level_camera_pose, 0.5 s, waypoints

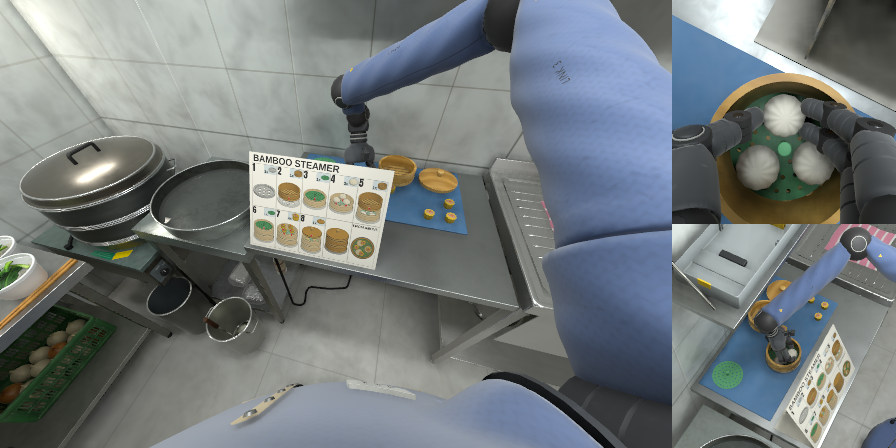R 92 558 647, 7 89 -45, -99 0 -17, 39, tips 0 -34 176, 15 27 177, -15 29 178. Base. Camera 619, 0 75 66, 100 0 0
R523640412507589455401500483039t500500500i500500500m500500500 B500500500

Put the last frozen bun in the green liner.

R523640412507589455401499483025t500499500i500499500m500499500
